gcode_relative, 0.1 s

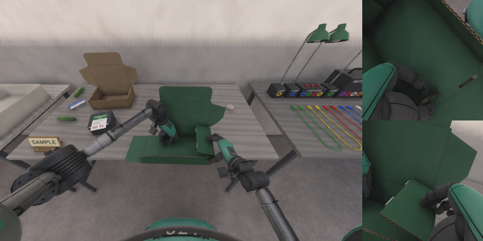R 411 -130 868, 40 44 -80, 90 -5 43, 85, tips 15 -3 124, 21 96 125, 5 99 125, -12 93 121, -28 93 108. L 496 98 822, 5 45 -89, 3 89 45, 23, tips 22 -45 123, 24 -60 122, 5 -104 125, -12 -107 122, -28 -103 103. Base. Head 0 43. Camera 103 -1 1377, 70 0 -72, 0 -100 0

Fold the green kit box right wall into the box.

T1 G91 G1 X0.3 Y1.0 Z-1.5 A0.0 B0.0 C0.0 S83.3
T2 G91 G1 X0.0 Y0.0 Z0.0 A0.0 B0.0 C0.0 S7.3
